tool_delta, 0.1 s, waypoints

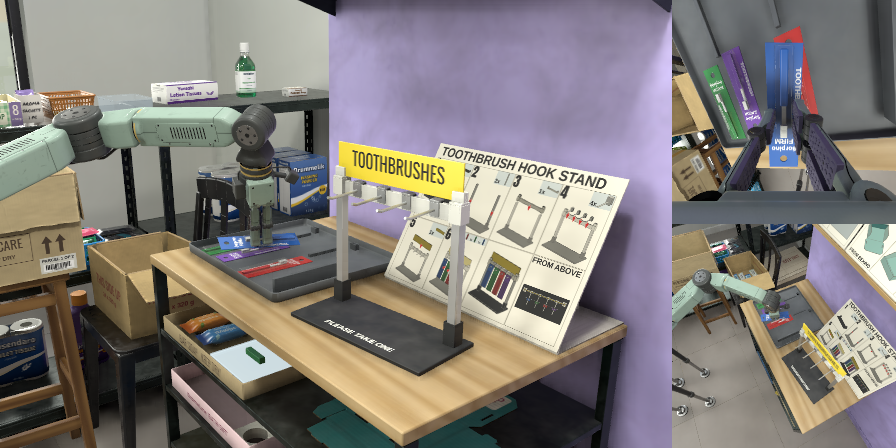R -162 424 1325, -3 95 31, 33 31 -89, 22. Base. Camera 1350, 0 29 96, 100 0 0

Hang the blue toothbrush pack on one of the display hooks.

R500509492507499510498 B500500500
